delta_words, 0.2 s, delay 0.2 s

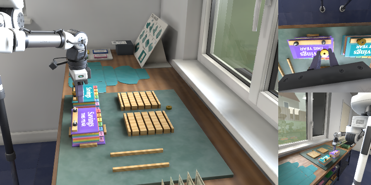R -216 492 1066, 0 100 1, -36 -1 93, 24. Base. Camera 627, 1 40 92, 100 -2 0

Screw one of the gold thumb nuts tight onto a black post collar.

R left 25 down 8 near 10 ccw 1 close 24 B500500500
